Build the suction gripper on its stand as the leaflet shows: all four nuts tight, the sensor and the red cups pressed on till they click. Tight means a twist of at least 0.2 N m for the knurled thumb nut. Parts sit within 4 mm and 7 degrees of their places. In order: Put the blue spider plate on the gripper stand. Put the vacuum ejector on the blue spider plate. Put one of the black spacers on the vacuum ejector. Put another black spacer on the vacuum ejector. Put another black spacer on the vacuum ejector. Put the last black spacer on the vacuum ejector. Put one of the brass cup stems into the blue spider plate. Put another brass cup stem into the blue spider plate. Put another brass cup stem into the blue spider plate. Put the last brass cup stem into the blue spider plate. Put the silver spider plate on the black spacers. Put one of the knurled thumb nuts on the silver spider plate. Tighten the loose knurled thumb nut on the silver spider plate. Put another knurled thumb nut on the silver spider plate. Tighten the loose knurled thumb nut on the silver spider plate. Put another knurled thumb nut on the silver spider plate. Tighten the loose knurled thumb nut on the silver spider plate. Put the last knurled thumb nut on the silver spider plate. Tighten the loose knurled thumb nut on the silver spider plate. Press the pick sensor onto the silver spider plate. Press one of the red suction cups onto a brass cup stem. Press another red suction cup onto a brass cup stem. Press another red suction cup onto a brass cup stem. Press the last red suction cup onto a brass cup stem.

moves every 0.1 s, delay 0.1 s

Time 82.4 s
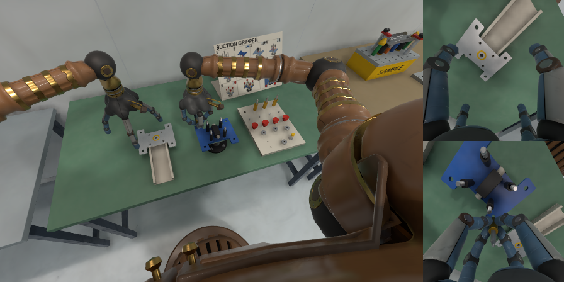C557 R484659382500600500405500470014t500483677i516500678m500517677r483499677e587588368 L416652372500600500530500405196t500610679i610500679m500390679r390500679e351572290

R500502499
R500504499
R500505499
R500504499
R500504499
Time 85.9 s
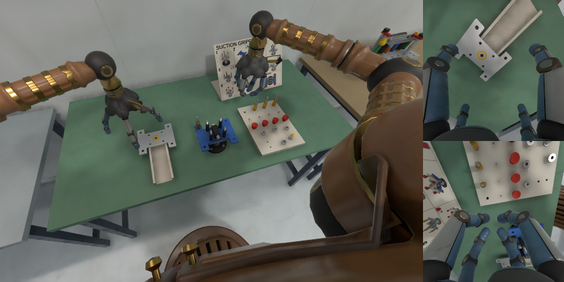C557 R544644418500600499440499420031t500475679i525501679m500525679r475500679e622577350 L416652372500600500530500405196t500610679i610500679m500390679r390500679e351573290

R538520521501489499500
R529527517501492499500
R519533511501495500500
R509536505e496518499
R503537500e494516501
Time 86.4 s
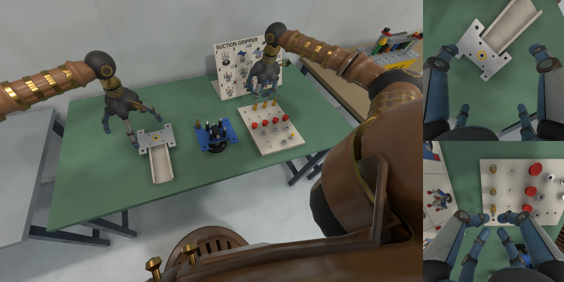C557 R560659428499600499454499411031t500475679i525501679m500525679r475500679e625583346 L416652372500600500530500405196t500610679i610500679m500390679r390500679e351572290

R500530499
R498521498
R499509498501500499500
R499502498
hold
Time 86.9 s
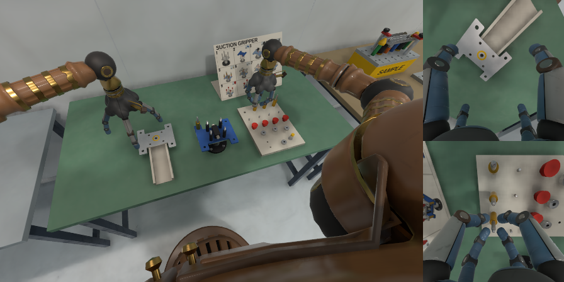C557 R561672428500600500454500411031t500475679i525501679m500525679r475500679e624590345 L416653372500600500530500405196t500610679i610500679m500390679r390500679e351573290

hold
hold
hold
R499498499
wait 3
R499507498
R499515498
R499516499
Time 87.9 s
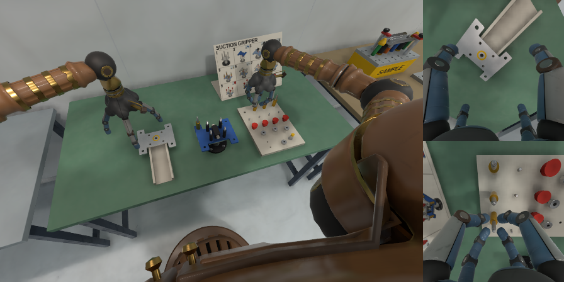C557 R560673428500600500454500411031t500475679i525501679m500525679r475500679e624591345 L416653372500600500530500405196t500610679i610500679m500390679r390500679e351573290

R499513499t500503500i498499500m500498500r503500500
R499509498t500505500i496499500m500496500r506500500
R500505498t500505500i495500500m500495500
R500501499t500505500i495500500m500495500r506500499
Ri495500500m500495500
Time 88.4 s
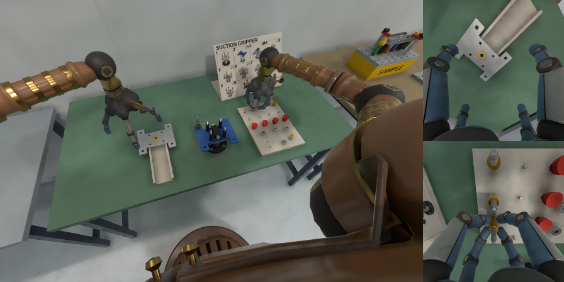C557 R560680428500600500454500411024t500479679i522500679m500522679r479500679e622595345 L416653372500600500530500405196t500610679i610500679m500390679r390500679e351573290

Rt500503499i495500498m500496498r506500498
Rt500508495i487500493m500488493r514500493
Rt500513492i481500488m500481489r521500488
R499496499t500511493i484500490m500485491r518500489
R499487498
